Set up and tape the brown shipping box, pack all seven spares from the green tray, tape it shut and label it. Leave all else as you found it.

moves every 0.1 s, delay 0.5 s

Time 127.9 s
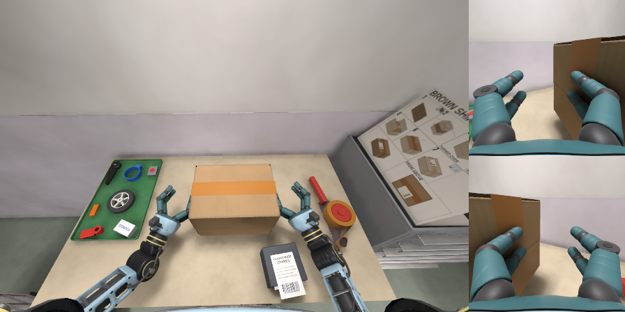C549 R544638325459487590591494541070t519457631i519543631m481543631r481457631e569613206 L453638322534487593594505466070t519543631i519457631m481457631r481543631e400604216 E500550

B499509500
B499510499
B500510499
B500510499
B500510499
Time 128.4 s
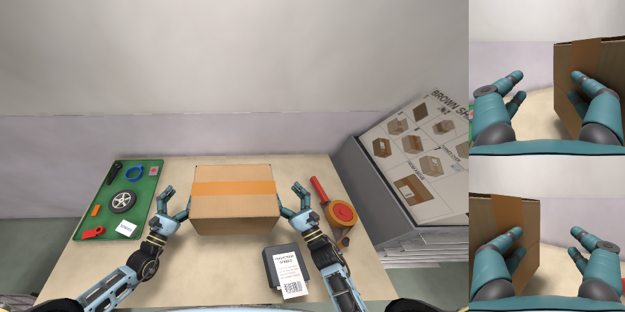C549 R544638325459487590591494541070t519457631i519543631m481543631r481457631e569613206 L453638322534487593594505466070t519543631i519457631m481457631r481543631e400604216 E500550

Rr500490498 B500510499
Rt500491499 B500509499
B500509499
Rr500490499 B500508500
Rt500490500 B500506500
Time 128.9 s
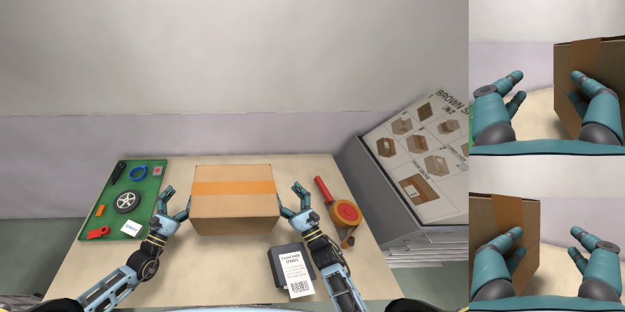C549 R544638325459488590591494541070t519457631i519543631m481543631r481457631e569613206 L453638322534487593594505466070t519543631i519457631m481457631r481543631e400604216 E500550

B500504500
B500503499
hold
B500501500
B500503500
